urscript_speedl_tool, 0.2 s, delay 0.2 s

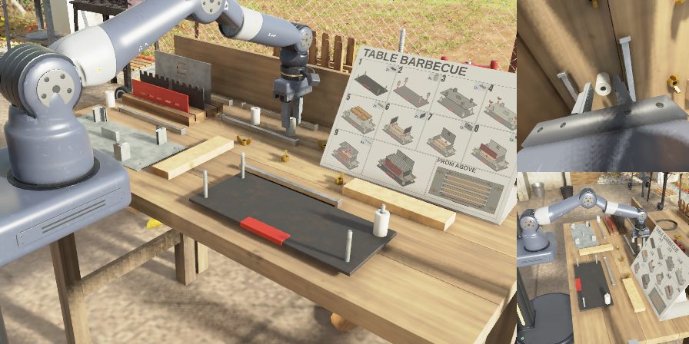R 97 543 1386, 0 100 -1, -64 0 -76, 38. Base. Camera 582, 1 45 89, 100 -2 0

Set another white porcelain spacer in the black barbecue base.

speedl(in_tool([0.000, 0.000, 0.000, 0.01, -0.01, 0.00]), a=5)
rq_move(167)
set_base([0.000, 0.000, 0.00])
